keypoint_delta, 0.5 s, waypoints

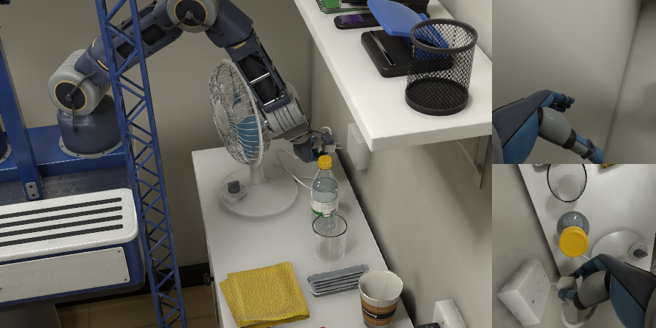R 136 1065 1439, 73 35 59, -39 92 -6, 9, tips 14 24 104, 13 54 105, 6 37 53, -8 37 47. L -669 803 1725, 99 15 -3, -9 40 -91, 81, tips 13 10 103, 18 -89 104, 3 -89 105, -11 -90 102. Camera 1255, -3 61 79, 100 6 0

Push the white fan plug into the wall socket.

R507509499498498501508481502t503530487i506470486m500500501r500500500 L500500500
